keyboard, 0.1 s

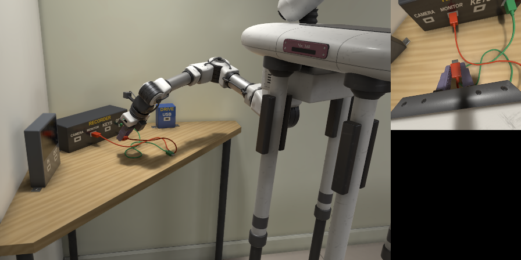R -252 479 1265, -50 82 28, 49 0 87, 22. Base. Camera 559, 1 33 94, 100 -4 0

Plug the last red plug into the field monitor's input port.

> a13 f1 s21 q3 j1 x22
